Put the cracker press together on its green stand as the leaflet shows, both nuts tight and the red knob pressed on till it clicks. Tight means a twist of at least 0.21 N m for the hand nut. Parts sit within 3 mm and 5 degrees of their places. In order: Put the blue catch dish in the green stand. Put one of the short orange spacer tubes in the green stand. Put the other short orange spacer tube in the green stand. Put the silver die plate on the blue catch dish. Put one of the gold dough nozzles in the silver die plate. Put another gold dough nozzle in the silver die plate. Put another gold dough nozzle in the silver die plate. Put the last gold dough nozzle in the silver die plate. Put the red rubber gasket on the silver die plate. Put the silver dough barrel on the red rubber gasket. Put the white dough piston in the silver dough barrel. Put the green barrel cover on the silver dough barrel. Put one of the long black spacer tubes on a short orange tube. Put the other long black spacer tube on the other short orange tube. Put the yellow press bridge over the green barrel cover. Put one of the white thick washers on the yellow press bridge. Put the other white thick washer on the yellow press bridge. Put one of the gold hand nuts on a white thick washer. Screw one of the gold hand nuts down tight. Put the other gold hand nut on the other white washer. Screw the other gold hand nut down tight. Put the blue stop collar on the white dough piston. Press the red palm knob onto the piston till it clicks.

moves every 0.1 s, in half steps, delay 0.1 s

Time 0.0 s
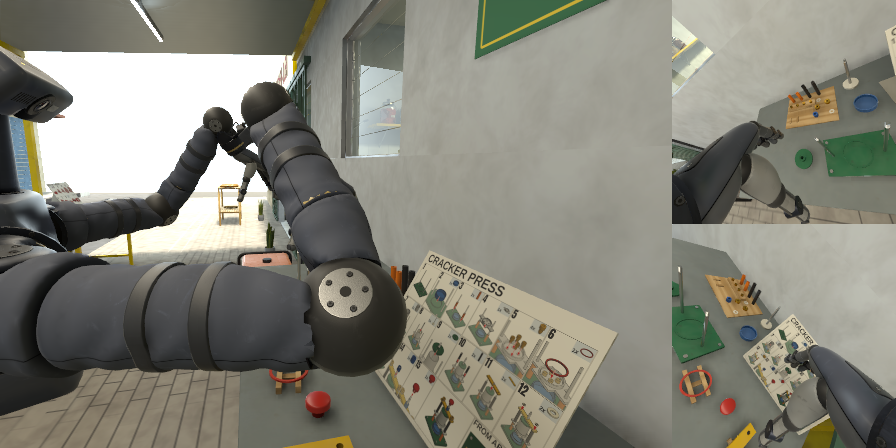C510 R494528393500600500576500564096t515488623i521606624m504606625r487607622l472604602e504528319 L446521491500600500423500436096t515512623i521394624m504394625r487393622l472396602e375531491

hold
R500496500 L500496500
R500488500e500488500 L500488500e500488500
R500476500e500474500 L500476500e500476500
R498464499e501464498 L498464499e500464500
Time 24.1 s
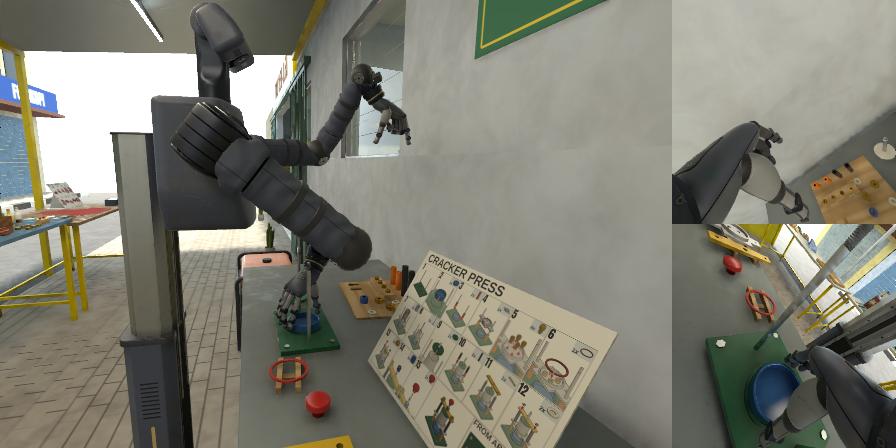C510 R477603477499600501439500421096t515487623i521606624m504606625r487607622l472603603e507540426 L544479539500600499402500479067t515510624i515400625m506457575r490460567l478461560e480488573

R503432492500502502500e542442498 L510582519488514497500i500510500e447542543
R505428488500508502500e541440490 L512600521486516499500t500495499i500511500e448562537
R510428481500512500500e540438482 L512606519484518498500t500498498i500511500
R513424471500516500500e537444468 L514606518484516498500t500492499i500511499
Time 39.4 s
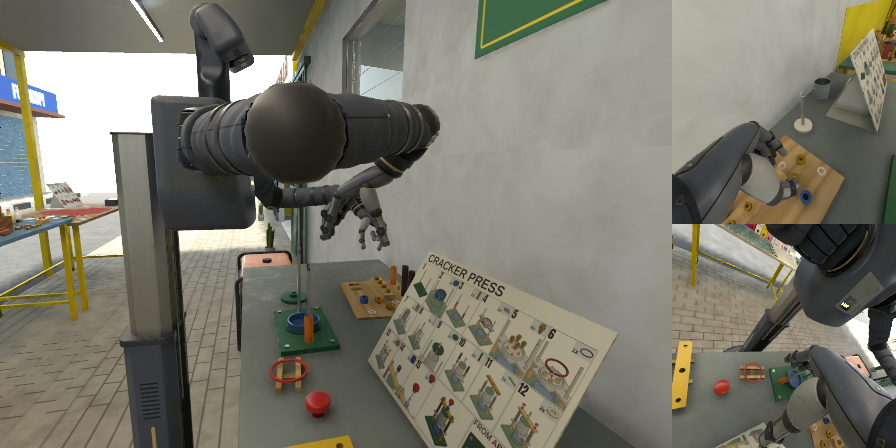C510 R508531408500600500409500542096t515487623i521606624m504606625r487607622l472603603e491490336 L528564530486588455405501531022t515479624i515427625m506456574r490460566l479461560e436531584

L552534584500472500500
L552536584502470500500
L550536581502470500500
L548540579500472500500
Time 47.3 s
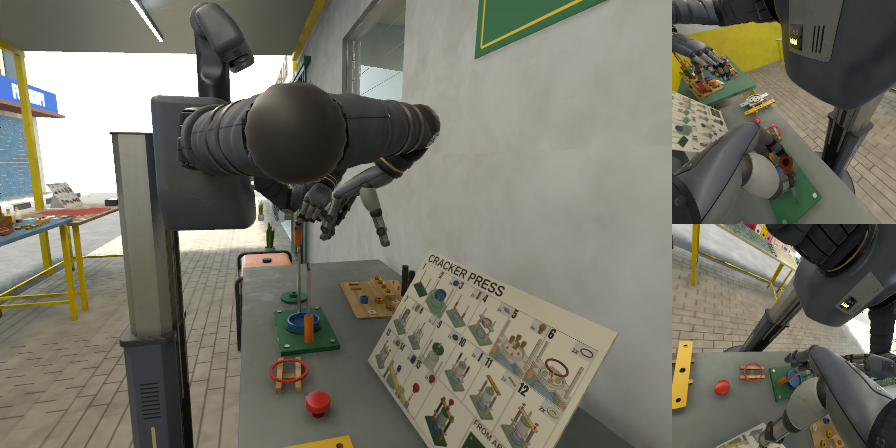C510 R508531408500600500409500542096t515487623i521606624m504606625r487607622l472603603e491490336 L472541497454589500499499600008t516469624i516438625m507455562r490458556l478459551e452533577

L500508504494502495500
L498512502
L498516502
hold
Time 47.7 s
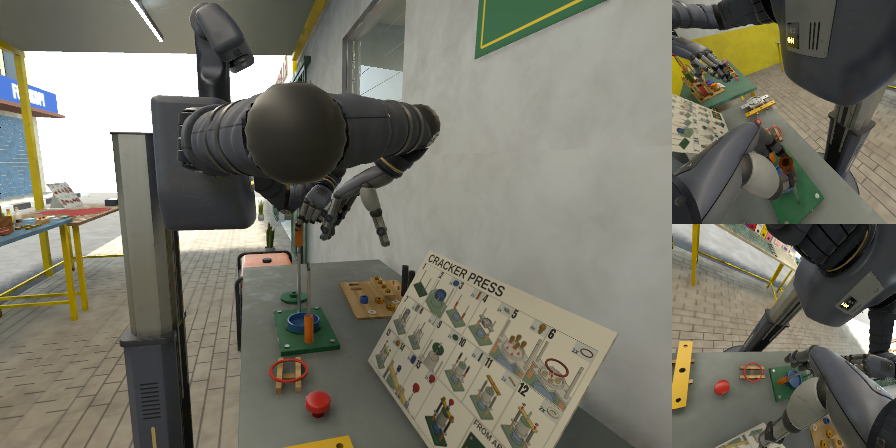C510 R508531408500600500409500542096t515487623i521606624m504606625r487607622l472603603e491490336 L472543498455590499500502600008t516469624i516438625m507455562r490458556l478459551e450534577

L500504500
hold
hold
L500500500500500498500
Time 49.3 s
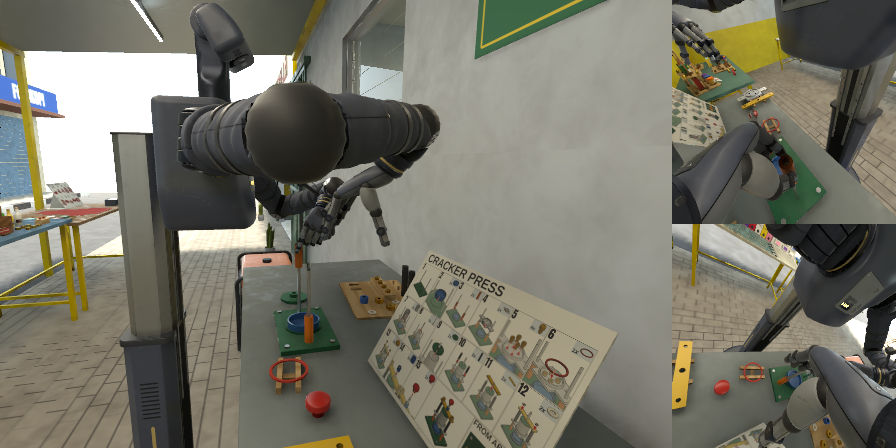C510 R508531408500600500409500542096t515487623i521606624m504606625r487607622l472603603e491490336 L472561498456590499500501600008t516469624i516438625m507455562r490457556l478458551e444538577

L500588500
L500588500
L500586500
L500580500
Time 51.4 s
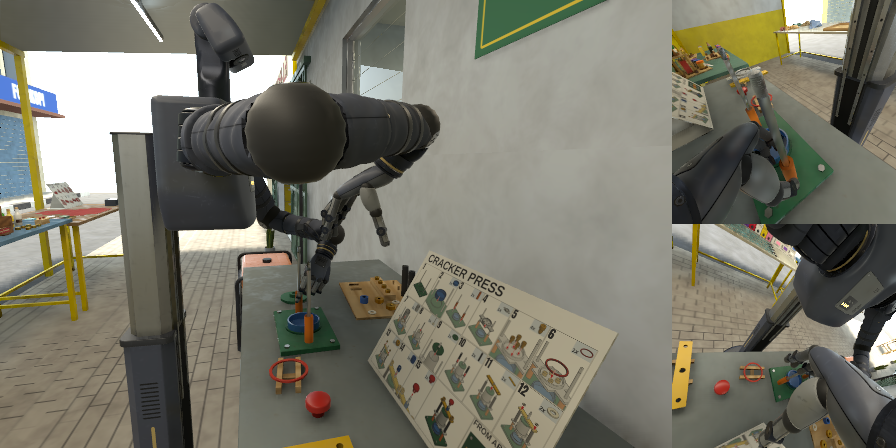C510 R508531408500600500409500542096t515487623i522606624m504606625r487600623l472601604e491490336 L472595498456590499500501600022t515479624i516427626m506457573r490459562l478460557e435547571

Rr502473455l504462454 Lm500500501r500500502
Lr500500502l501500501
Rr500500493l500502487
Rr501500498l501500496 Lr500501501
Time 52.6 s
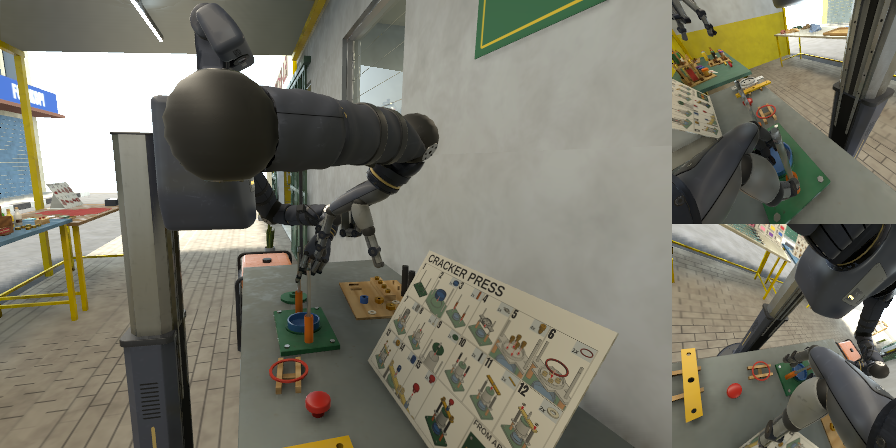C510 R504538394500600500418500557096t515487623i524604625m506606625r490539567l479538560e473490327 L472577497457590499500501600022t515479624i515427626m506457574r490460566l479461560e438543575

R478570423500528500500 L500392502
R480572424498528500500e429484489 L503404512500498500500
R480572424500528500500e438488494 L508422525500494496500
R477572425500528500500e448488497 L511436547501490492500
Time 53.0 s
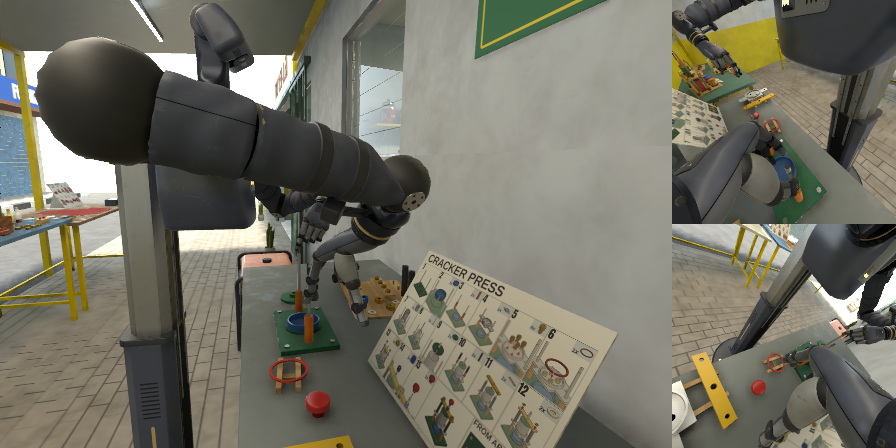C510 R500554377500600500433500574096t515487623i524604625m506606625r490540566l478539560e455486323 L472554499457590499499501600022t515479624i515427626m506457574r490460566l479461560e445536578

R477574425500526500500 L519444572499486486500
R477576427500526500500 L523450589500482482500
R479576430498526500500 L524456597502480482500
R479576430498526500500 L524460599504480480500
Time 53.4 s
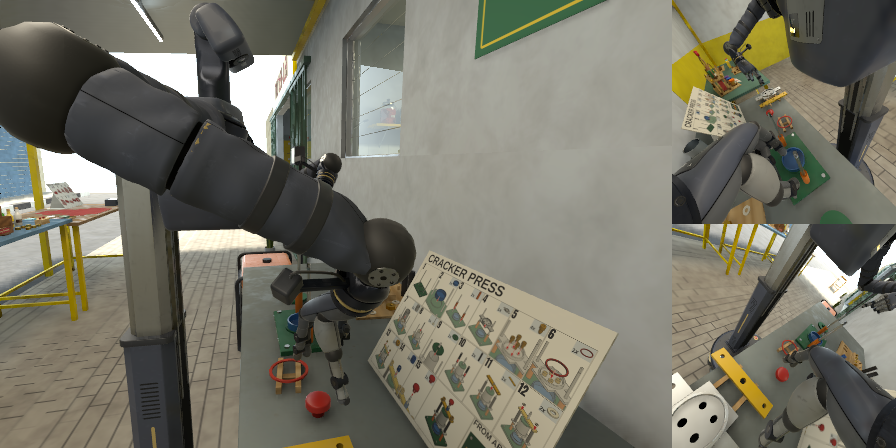C510 R496569362500600501447499585096t515487623i524604625m506606625r490540566l478539560e447483322 L475542510466594495491501600022t515479624i515427626m506457574r490460566l479461560e437525587

R481578430500524500500 L526462599506480481500
R482576438500522500500 L526466599506480481500
R485570448500520500500 L526470599506480479500e422396520
R490556463500514498500 L524476597508480481500e424364512
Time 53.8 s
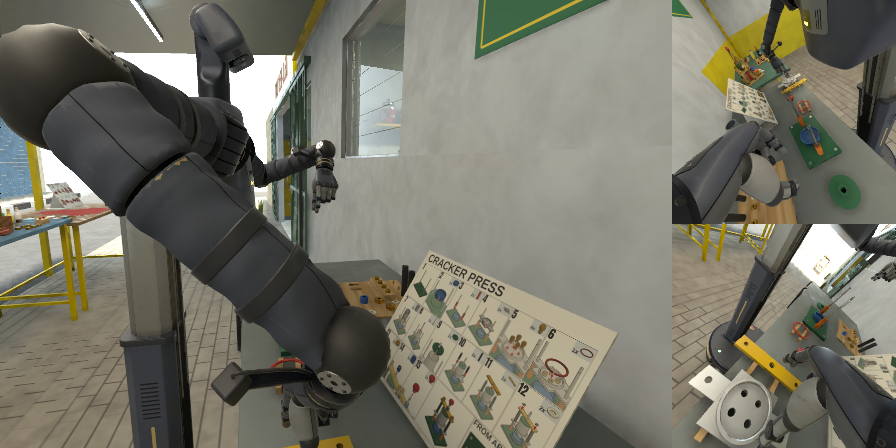C510 R491588345499600501467499594096t515487623i524604625m507606625r490540566l478539560e449484322 L482532535483598494473501596022t515479624i515427626m506457574r490460566l479461560e419508595

R494542477498508498500 L525484593508480483500e438346498
R497526490 L520496576508484485500e455382489
R498510496 L513510550507490489500
R500500500500500500500 L507514527503494494500
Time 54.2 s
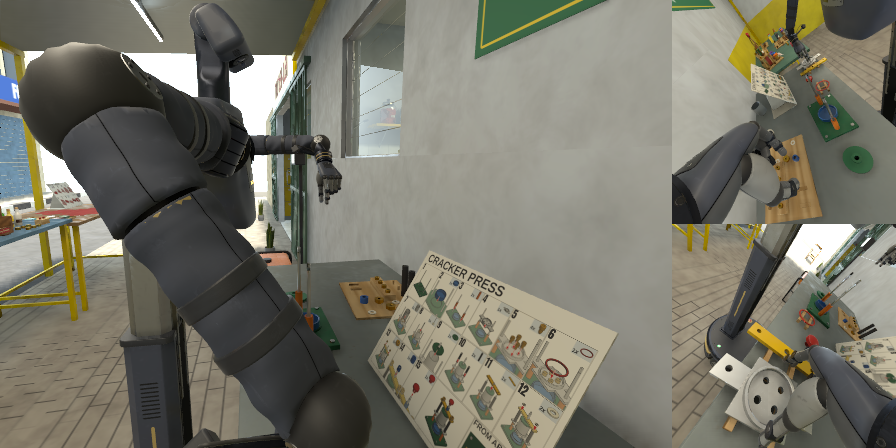C510 R489598339500600501474499596096t515487623i524604625m507606625r490540566l478539560e454487322 L488529555497600499460500592022t515479624i515427626m506457574r490460566l479461560e406479595

hold
hold
hold
hold
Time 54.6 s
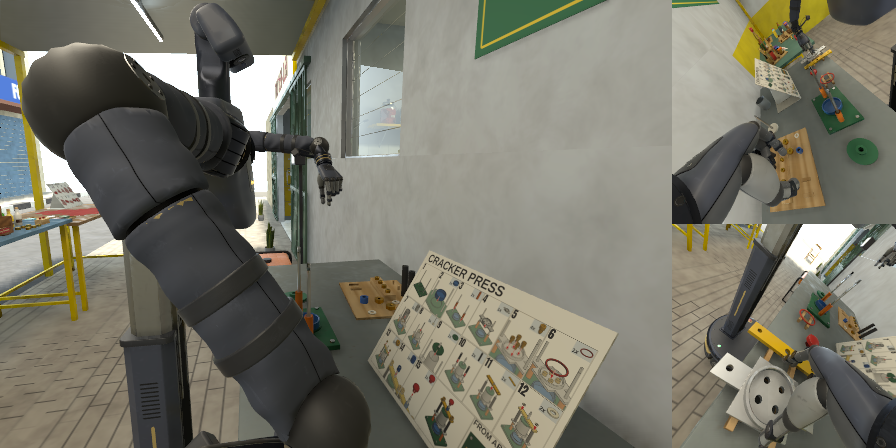C510 R489598339500600501474499596096t515487623i524604625m507606625r490540566l478539560e454487322 L489531558500600500458500591022t515479624i515427626m506457574r490460566l479461560e404476595

hold
hold
hold
R500512502
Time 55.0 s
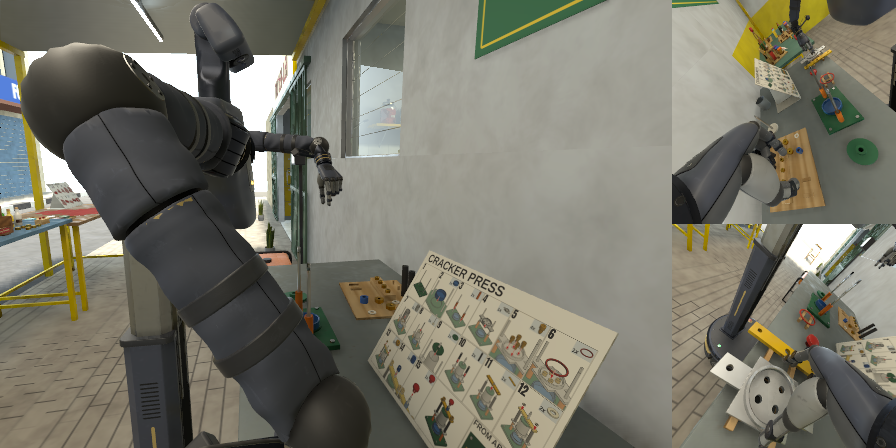C510 R489598339500600501474499596096t515487623i524604625m507606625r490540566l478539560e454487322 L489531558500600500458500591022t515479624i515427626m506457574r490460566l479461560e404476595

R502526500
R502530498
R500526498
R500516500
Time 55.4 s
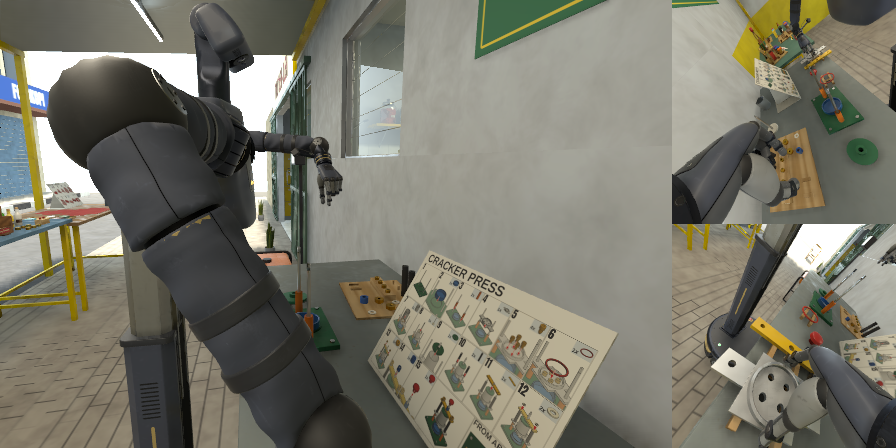C510 R489603339500600501474499596096t515487623i524604625m507606625r490540566l478539560e458489323 L489531558500600500458500591022t515479624i515427626m506457574r490460566l479461560e404476595

hold
hold
Rt500504501i500496500m500495500
Rt500505501i500495500
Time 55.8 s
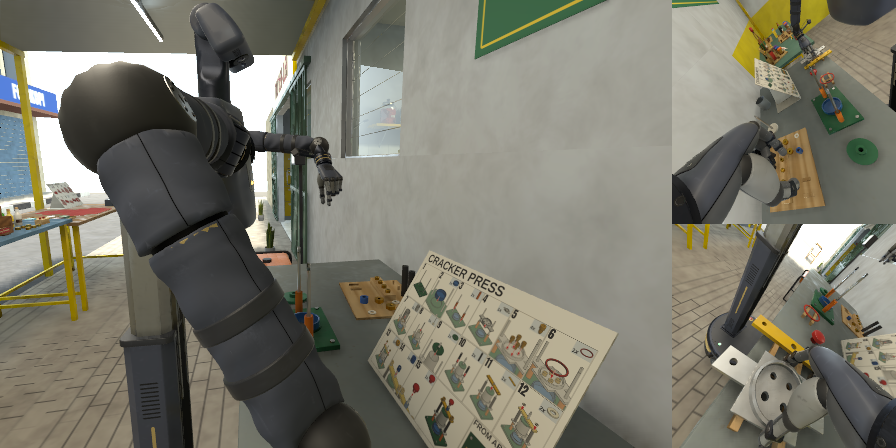C510 R489604339500600501474499596096t515488623i524604625m507606625r490540566l478539560e460490323 L489531558500600500458500591022t515479624i515427626m506457574r490460566l479461560e404476595

Rt500504501i500497500m500494500
Ri500503499m500494500
Rm500494500
Rt500504501m500499500
Rt500516503i500496501m500494501r500500499l500501498
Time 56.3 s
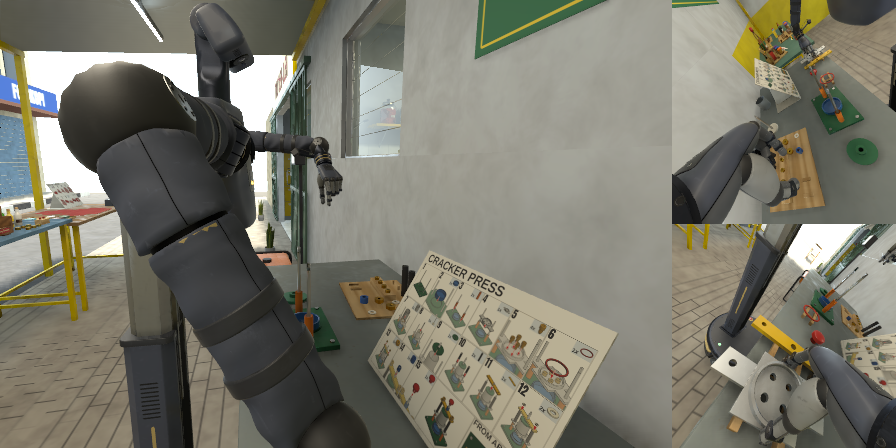C510 R489604339500600501474499596096t515490624i524602626m506600625r490540566l478539560e460490323 L489531558500600500458500591022t515479624i515427626m506457574r490460566l479461560e404476595

Rt501529503i499488502m500487500r500500497l501500497
Rt501539502i499483503m500481500l501501497
Rr500500497l501501497
Rr500500497
Rr500500497l500500498
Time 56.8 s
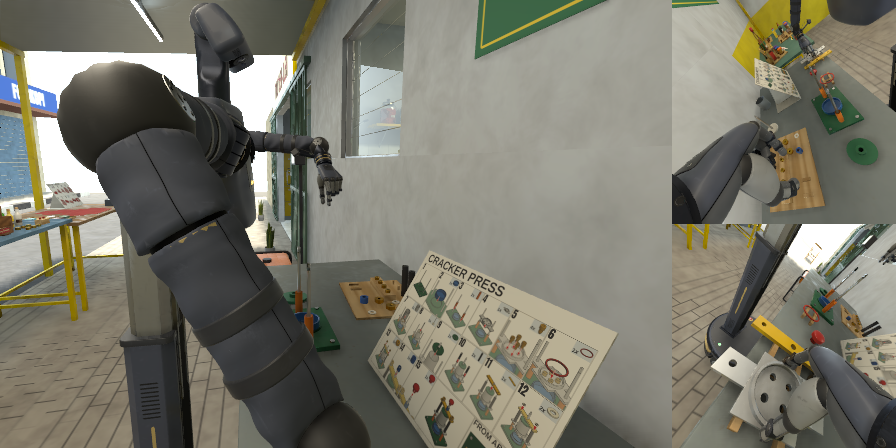C510 R489604339500600501474499597092t515492624i524599626m506598625r490540563l479540557e460490323 L489531558500600500458500591022t515479624i515427626m506457574r490460566l479461560e404476595

Rr500500497l500500498
hold
Rr500500497l500501498
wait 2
Rr499501498l500501498
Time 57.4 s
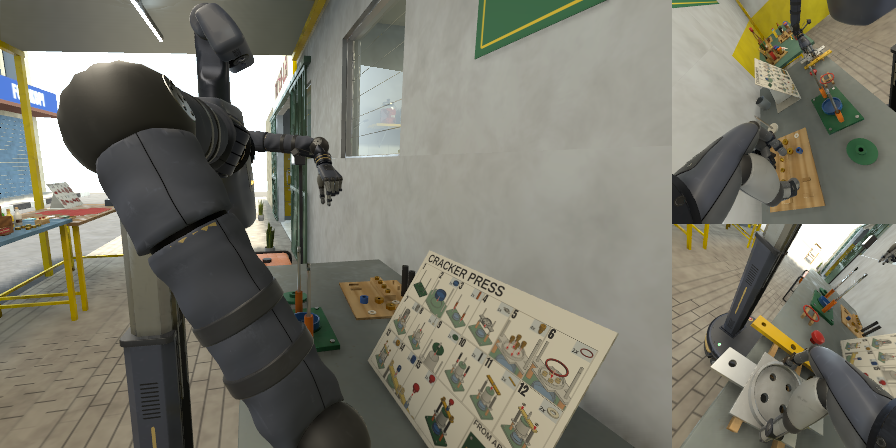C510 R489604339500600501474499597092t515492624i524599626m506598625r490540558l479541553e460490323 L489531558500600500458500591022t515479624i515427626m506457574r490460566l479461560e404476595

hold
hold
Rt500538501r500502499
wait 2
R500496500
R500492500
R500486500
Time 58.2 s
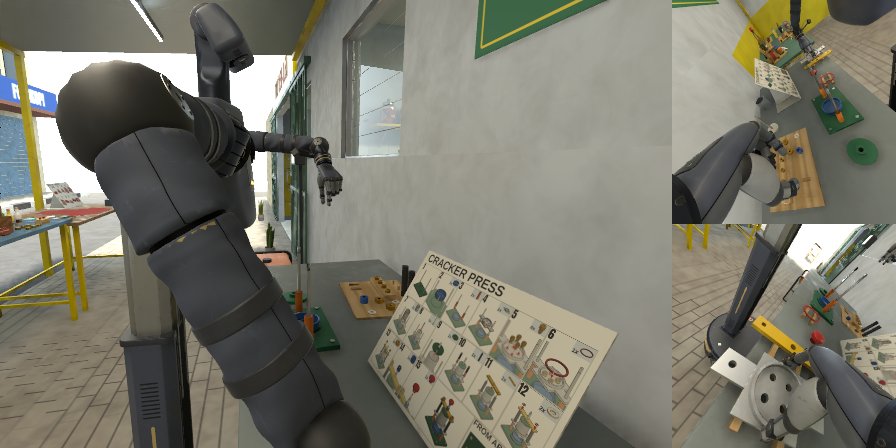C510 R489604339500600501474499597091t514492624i524599626m506598626r490543556l478542551e459490323 L489531558500600500458500591022t515479624i515427626m506457574r490460566l479461560e404476595

R500484502
R500488502
R500492500 L500500502
hold
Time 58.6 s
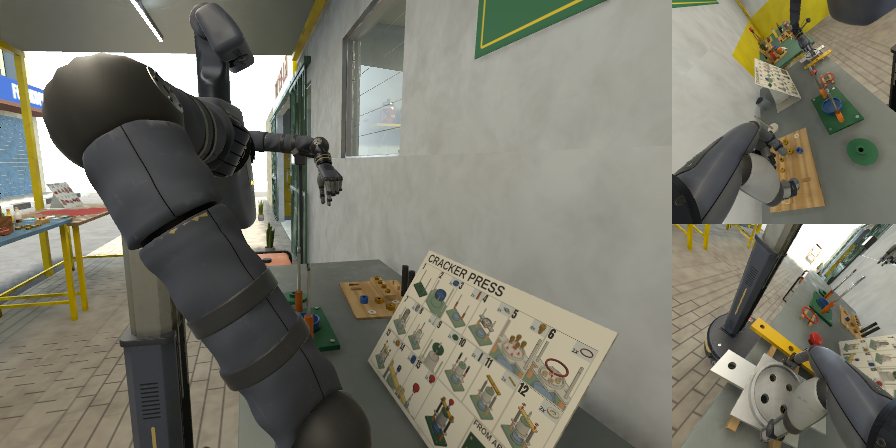C510 R489601339500600501474499596091t514492624i524599626m506598626r490543556l478542551e457489323 L489531558500600500458500591022t515479624i515427626m506457574r490460566l479461560e404476595

hold
R500482504
R499464510500498500500t503538501m500482499
R496448522500492500500
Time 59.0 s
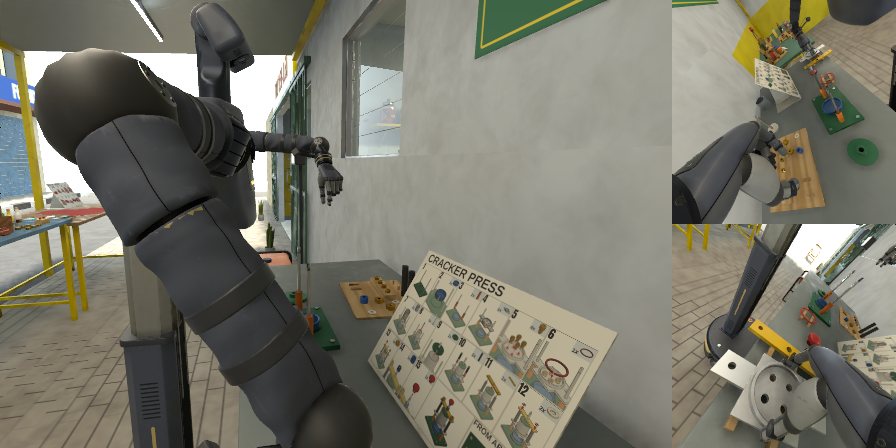C510 R489599339500600501474499596091t514492624i524599626m506598626r490543556l478542551e456488323 L489530558500600500458500591022t515479624i515427626m506457574r490460566l479461560e404476595

R495438534500488500500
R495438546500486502500e458482500
R497440554500484502500e468486501
R495440568500478500500e474488501
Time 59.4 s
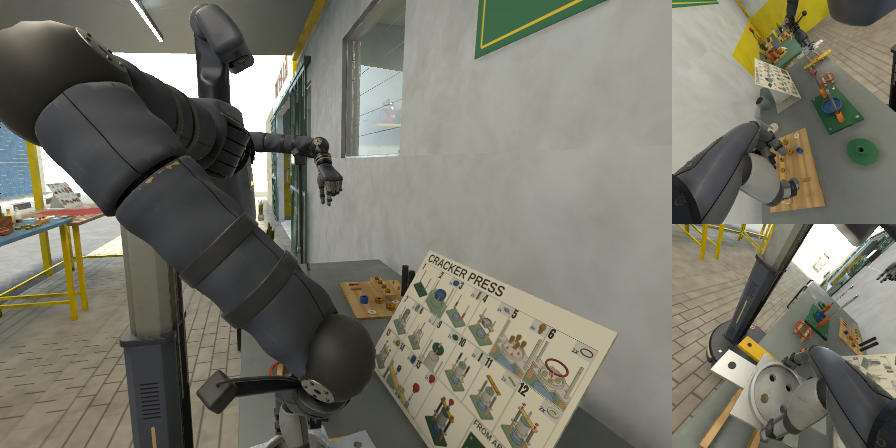C510 R488588346500600501466499594091t515493624i524599626m506598626r490543556l478542551e447483322 L489531558500600500458500591022t515479624i515427626m506457574r490460566l479461560e405477595

R494438580500474500500e484490500
R493438588500472502500e496496500
R493442592502472502500e510500499
R493448594502472502500e526510501
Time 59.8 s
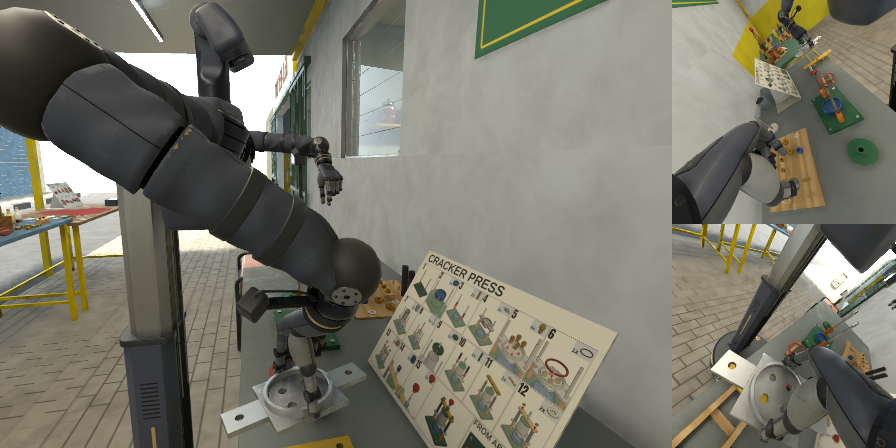C510 R487573365499600500447500584091t515493624i524599626m506598626r490543556l478542551e444481322 L489530558500600500458500591022t515479624i515427626m506457574r490460566l479461560e405476595

R493450594500470502500e538514500
R492452596500468502500e550522499
R492454596502470500500
R492456598502470500500
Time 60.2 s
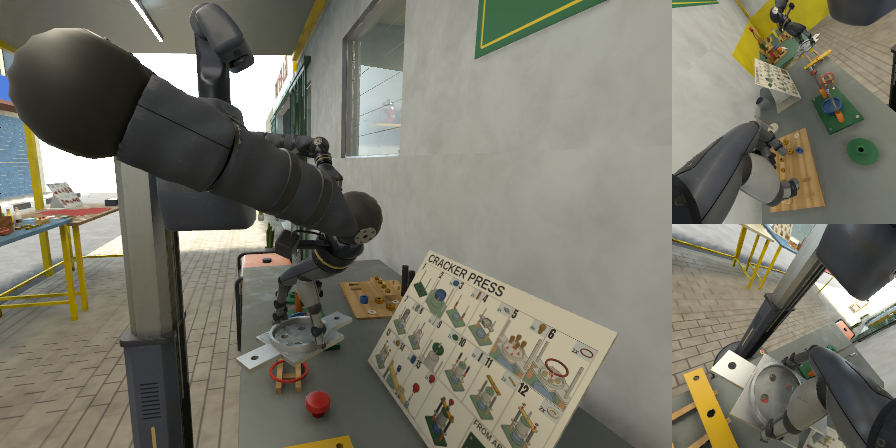C510 R485563386498600499428499570091t515493624i524598626m506598626r490543556l478542551e452485322 L489531558500600500458500591022t515479624i515427626m506457574r490460566l479461560e404477595

R492458600500468502500
R492460600500468502500
R492462600500468500500
R492464602500468500500e636528568
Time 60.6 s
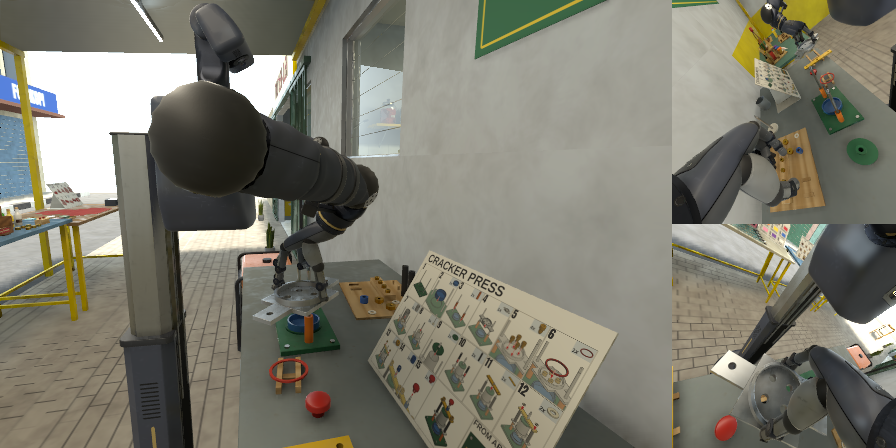C510 R483554408498600498414499550091t515493624i524598626m506598626r490543556l478542551e474493327 L489530558500600500458500591022t515479624i515427626m506457574r490460566l479461560e404477595

R492466602500468502500
R492470602500468502500
R490472603500468500500
R489472605500468500500
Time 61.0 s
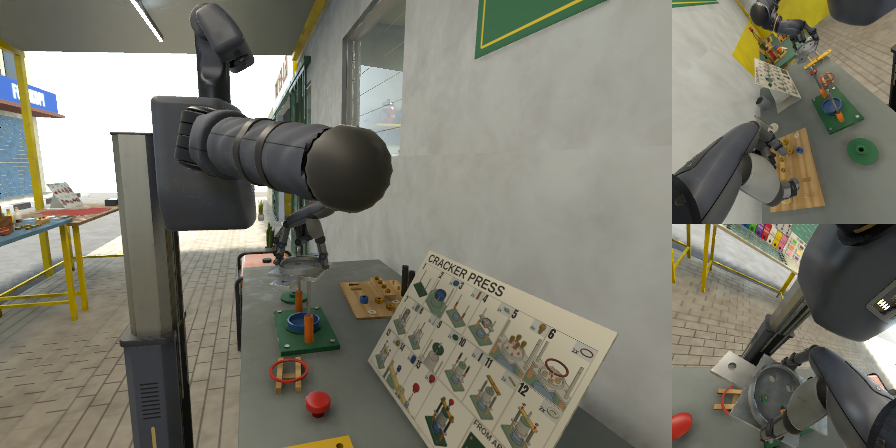C510 R481547430498600497404499527091t515493624i524598627m506598626r490543556l478542551e504499347 L489531558500600500458500591022t515479624i515427626m506457574r490460566l479461560e404477595

R489476605502466502500
R489482605502466500500
R490486603500466500500
R490492601500468500500
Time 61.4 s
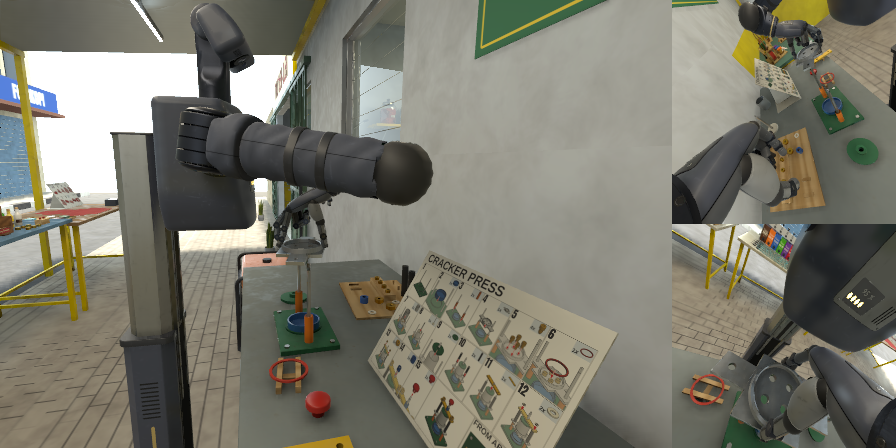C510 R479543454498600496400498502091t515493624i524598627m506598626r490543556l478542551e523500379 L489531558500600500458500591022t515479624i515427626m506457574r490460566l479461560e405477595

R490500596500470500500
R492514582500474500500
R494526564502480500500i497486502m501482499
R496532538502488500500
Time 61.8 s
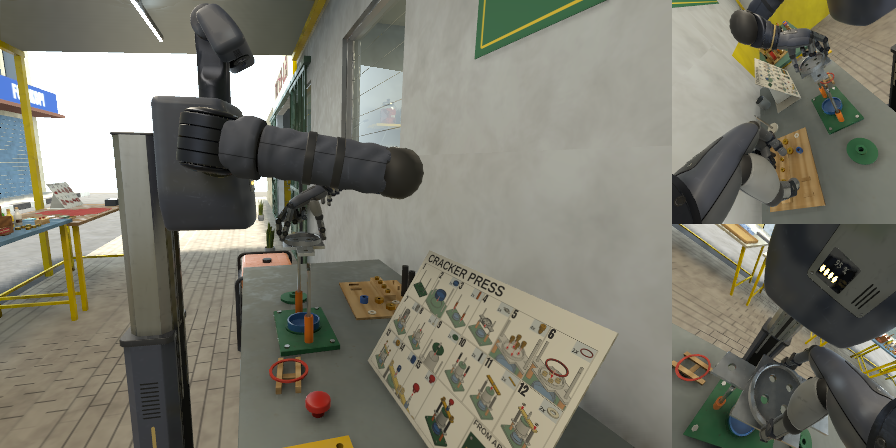C510 R477544472499600494402498482091t515493624i524598627m506598626r490543556l478542551e527501409 L489531558500600500458500591022t515479624i515427626m506457574r490460566l479461560e405477595

R499532514502494498500
R500518502
R500504498
R500498500500500500500
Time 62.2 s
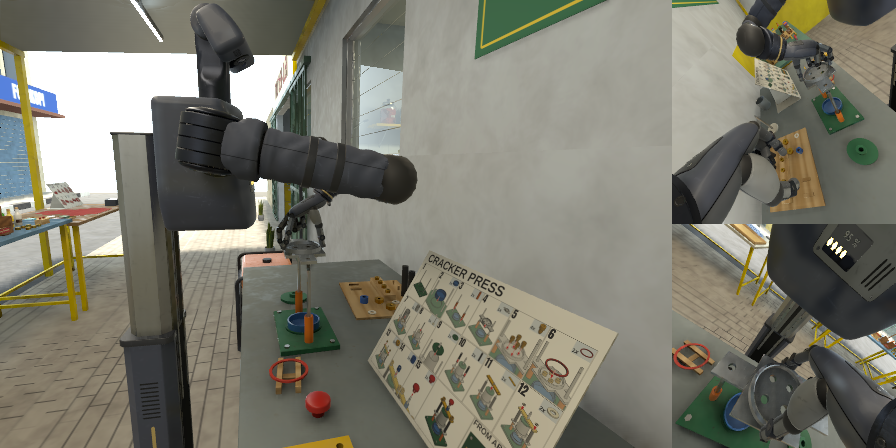C510 R477550477499600495403498476091t515493624i523598627m506598626r490543556l478542551e526504416 L489531558500600500458500591022t515479624i515427626m506457574r490460566l479461560e405477595

hold
hold
hold
hold
hold
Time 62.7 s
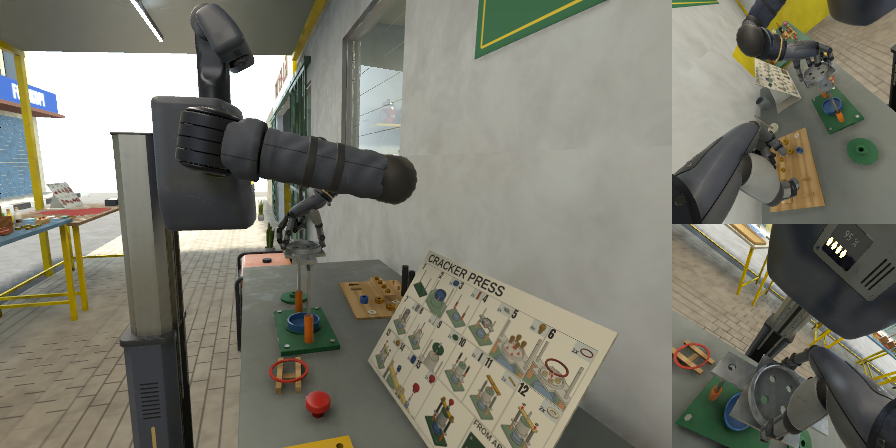C510 R477550477499600495403498476091t515493624i523598627m506598626r490543556l478542551e526504416 L489531558500600500458500591022t515479624i515427626m506457574r490460566l479461560e404477595

hold
R498498498498500500500t501537501
R500498498494498499500
R500502500494498499500
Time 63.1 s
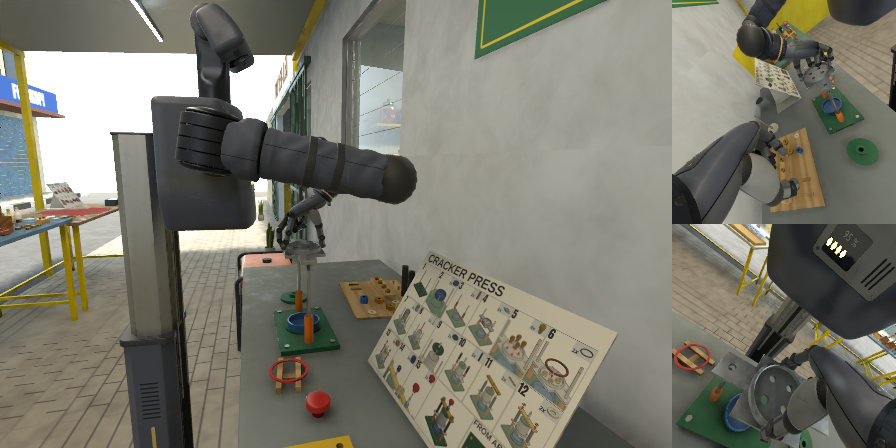C510 R476550477499600494403498476091t515493624i523598627m506598626r490543556l478542551e526504416 L489531558500600500458500591022t515479624i515427626m506457574r490460566l479461560e404477595

R500506500494500499500
R500508500
R500508500
R498506498
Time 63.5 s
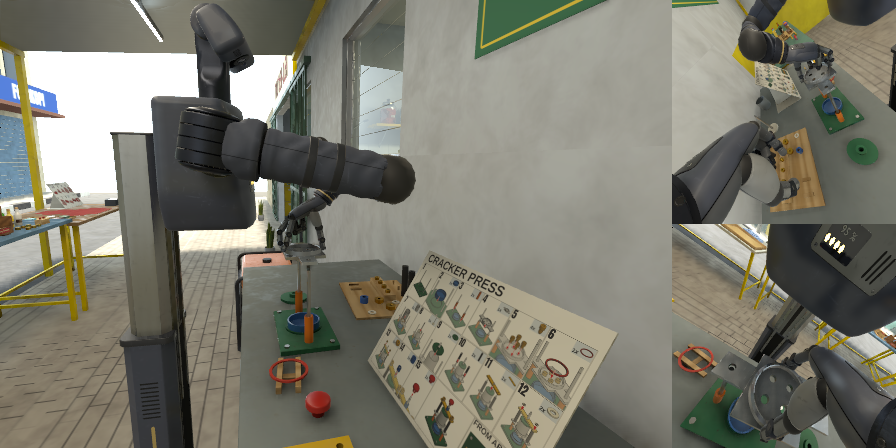C510 R477552477500600490403497475091t515493624i523598627m506598626r490543556l478542551e525505418 L489531558500600500458500591022t515479624i515427626m506457574r490460566l479461560e404477595

R498500498
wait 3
R500498500
hold
hold
R500502500
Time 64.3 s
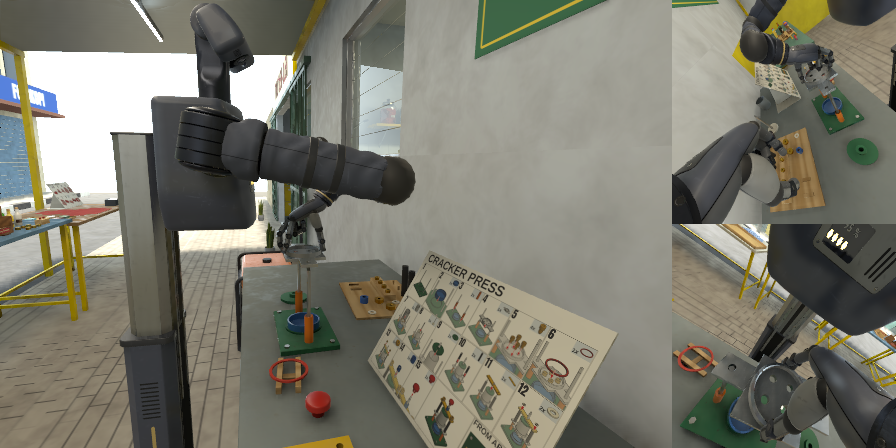C510 R477553477500600490403497475091t515493624i523598627m506598626r490543556l478542551e525505418 L489531558500600500458500591022t515479624i515427626m506457574r490460566l479461560e404477595

R500508500
R500512500
R500514500
R500516500
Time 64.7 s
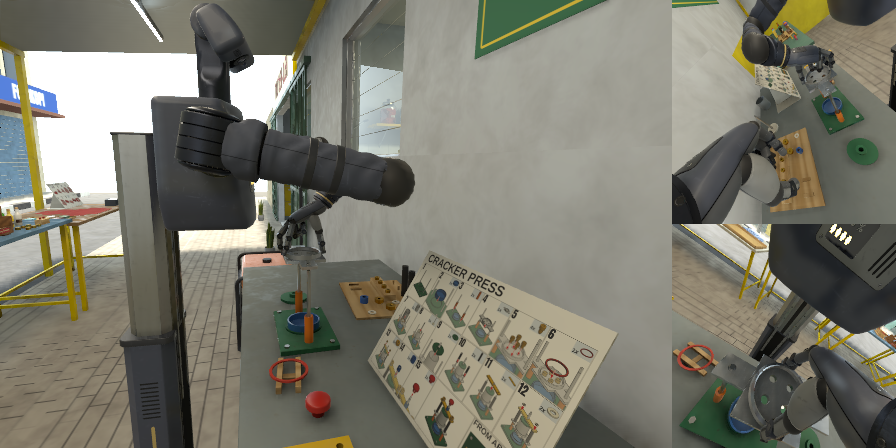C510 R477555477500600490403497475091t515493624i523598627m506598626r490543556l478542551e525506418 L489531558500600500458500591022t515479624i515427626m506457574r490460566l479461560e404477595

R500514500
hold
hold
hold
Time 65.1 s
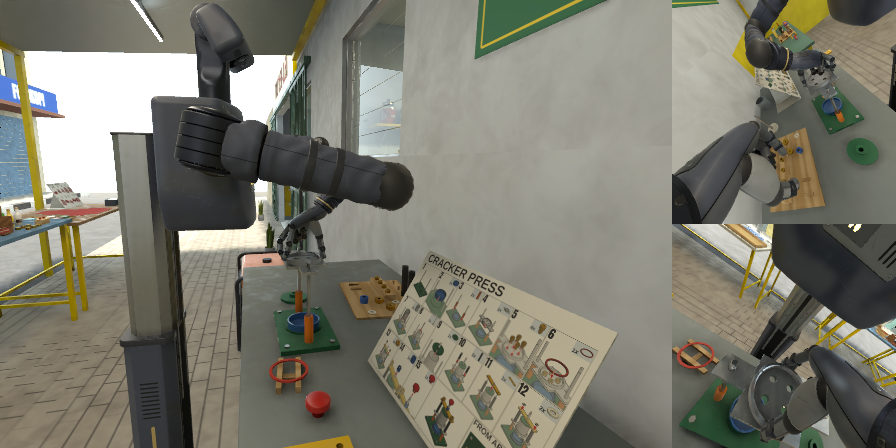C510 R477558477500600490403497475091t515493624i523598627m506598626r490543556l478542551e525508418 L489531558500600500458500591022t515479624i515427626m506457574r490460566l479461560e404477595

R498498498
hold
Rt500537501i498487502
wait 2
R500508500
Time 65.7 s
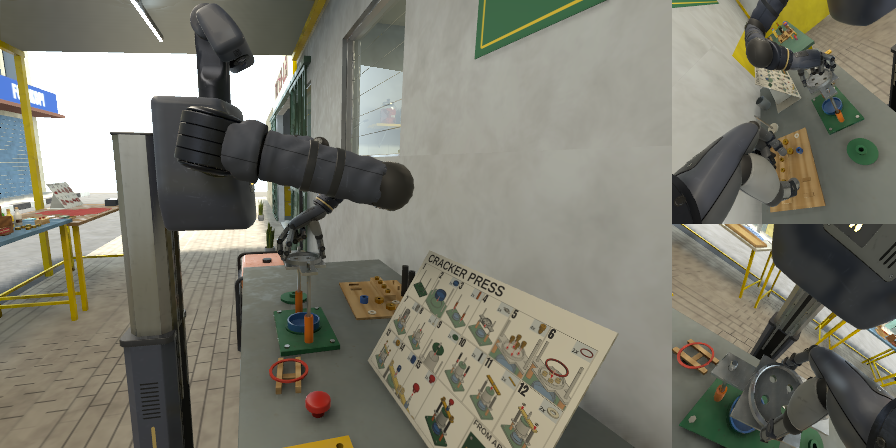C510 R477558477500600490403497475091t514493624i523598627m506598626r490543556l478542551e525508417 L489531558500600500458500591022t515479624i515427626m506457574r490460566l479461560e404477595

R500522500
R500542500
R500558500
R500572500
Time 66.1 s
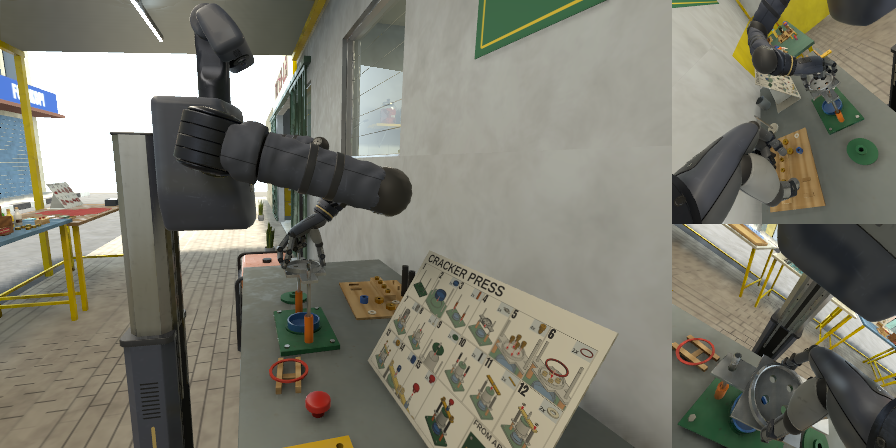C510 R477565477500600490403497476091t514493624i523598627m506598626r490543556l478542551e524510417 L489531558500600500458500591022t515479624i515427626m506457574r490460566l479461560e404477595

R500578500
R500570500
R500558500
R500538500502498498500
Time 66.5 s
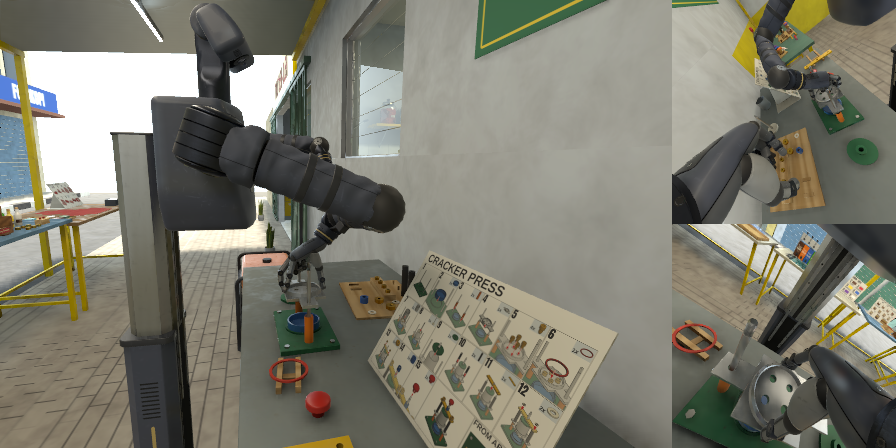C510 R477582477500599490403497476090t514493624i523598627m506598626r490543556l478542551e521518418 L489531558500600500458500591022t515479624i515427626m506457574r490460566l479461560e404477595

R498520500
R500508500
hold
hold
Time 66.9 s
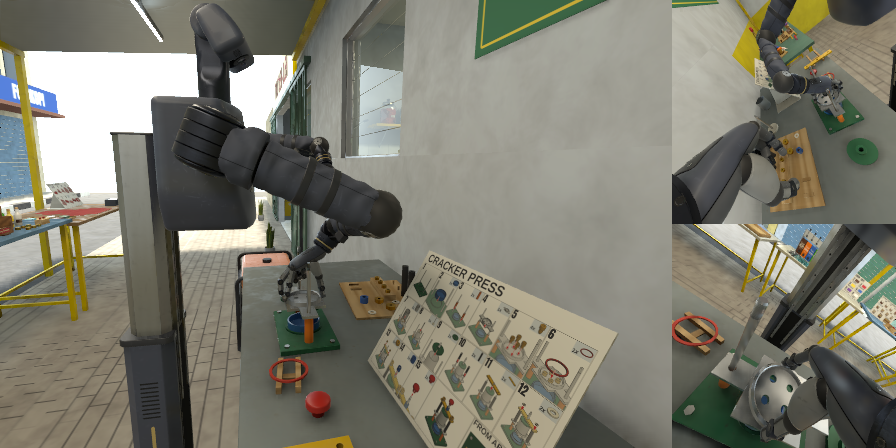C510 R477586477500600491403498475090t514493624i523598627m506598626r490543556l478542551e520521418 L489531558500600500458500591022t515479624i515427626m506457574r490460566l479461560e404477595

hold
hold
Rt502537501
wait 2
Rt500519503i499494502m501491500
Rt499500500i500501500m500500501
Rt499499500i500502500m500502500
Rt500498500m500503500
Rt500498500m500503500
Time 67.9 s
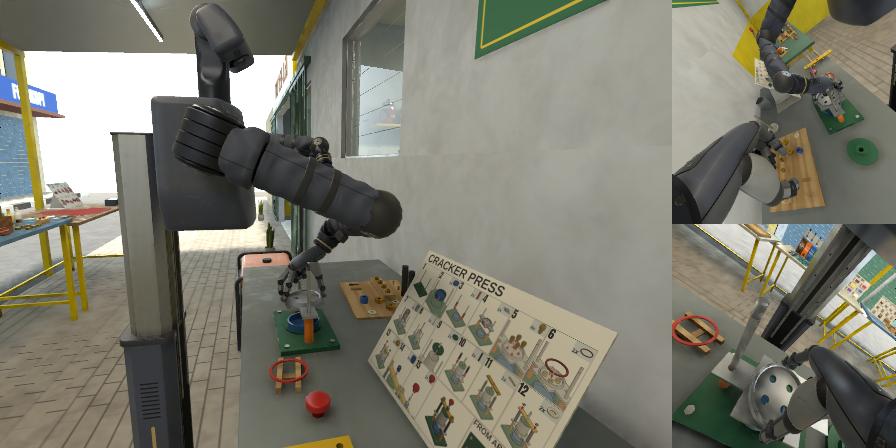C510 R477586477500600491403498475093t515491624i523599627m506599626r490543556l478542551e520521418 L489531558500600500458500591022t515479624i515427626m506457574r490460566l479461560e404477595

Rt500498499m500503500
hold
hold
R500484498 L513502493500506500500t499497500i500504500
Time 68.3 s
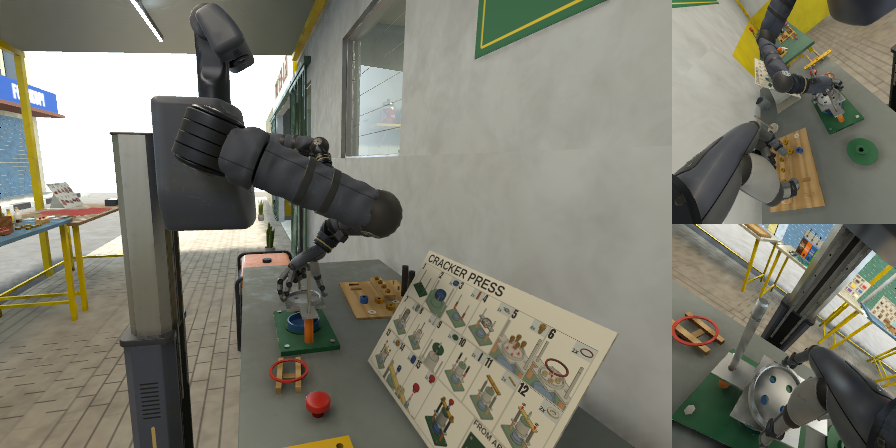C510 R477586477500600491403498475096t514488623i523599626m506603626r490543556l478542551e520521418 L489531558500600500458500591022t515479624i515427626m506457574r490460566l479461560e405477595

R500466496500502500500 L525506486500512500500t500496499i501505499m500500499l500500499
R507460489500504500500t500499500i500504499m500503500r500499502l500499502 L538524486500514500500t500497500i500504500m500499500e562648506
R512460479500506500500t501500500i500506498r500499504l501497503 L546538483500518500500t500498500i500504500m500500499e579638492
R513458469500508500500r500497505l501498505 L551544477502522500500t500494499i500506499m500500498r500499498l500499498
